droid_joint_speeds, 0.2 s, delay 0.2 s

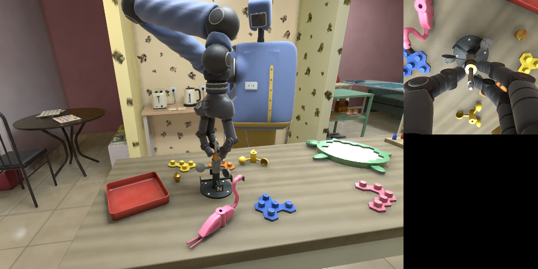R joints 126 33 -124 105 -70 25 -73, 767 -198 135, 1 0 -100, -63 -78 0, 12, tips 0 -21 176, 15 19 178, -15 10 178. Torso joints 786. Camera 1355 -154 403, -93 -14 -34, -14 99 -4

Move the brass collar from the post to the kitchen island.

[0.11, -0.01, 0.05, -0.04, -0.10, 0.12, -0.05, 0.94, 0.000, -0.020, 0.005, 0.000, 0.011, 0.005, 0.000, 0.009, 0.006, 0.000]
